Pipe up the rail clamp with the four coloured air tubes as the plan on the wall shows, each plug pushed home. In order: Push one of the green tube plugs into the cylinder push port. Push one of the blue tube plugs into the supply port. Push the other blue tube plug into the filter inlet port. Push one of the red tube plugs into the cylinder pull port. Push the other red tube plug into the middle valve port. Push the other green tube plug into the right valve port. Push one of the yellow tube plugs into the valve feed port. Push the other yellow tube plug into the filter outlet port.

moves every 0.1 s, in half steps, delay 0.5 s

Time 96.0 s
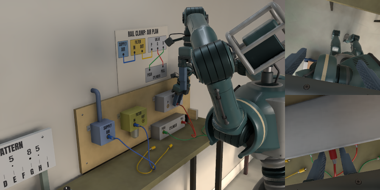C516 R545628648476595520564499577031e632570622 L543561487500600500563500577110e541530415

R594530539
R594536541
R592540542e577524487
R585552539
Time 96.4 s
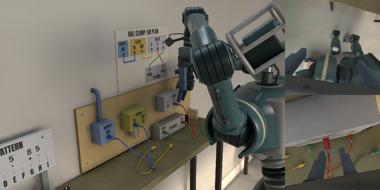C516 R555623648476595521564499577031e642569622 L543561487500600500563500577110e541530415

R579562536
R570576531502500500500
R559582529502502502500
R548574522
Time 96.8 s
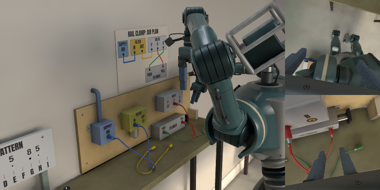C516 R576630657475595521564500577031e661576621 L543561487500600500563500577110e541529415

R537562516
R526546512
R518532509
R509516505
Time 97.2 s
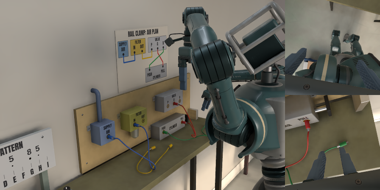C516 R591646665474594522564500577031e671583618 L543561487500600500563500577110e541529415

hold
hold
hold
R496498501500514500500
